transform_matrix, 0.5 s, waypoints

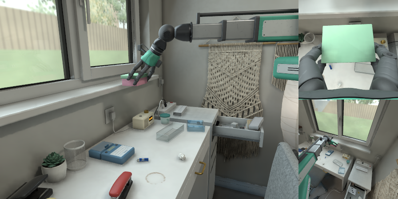R 442 719 331, 41 42 -81, 71 -71 0, 113, tips 18 -65 147, 18 64 147, -18 60 147, -18 -61 147. Camera -481 993 446, 92 -32 -22, -34 -94 -3
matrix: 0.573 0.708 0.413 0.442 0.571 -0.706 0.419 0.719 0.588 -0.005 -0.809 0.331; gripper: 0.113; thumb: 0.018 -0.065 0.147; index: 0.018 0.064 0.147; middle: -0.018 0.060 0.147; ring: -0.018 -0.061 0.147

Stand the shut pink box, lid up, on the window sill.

matrix: 0.567 0.715 0.409 0.544 0.576 -0.699 0.423 0.823 0.588 -0.004 -0.809 0.332; gripper: 0.098; thumb: 0.018 -0.057 0.149; index: 0.018 0.052 0.149; middle: -0.018 0.050 0.149; ring: -0.018 -0.051 0.148
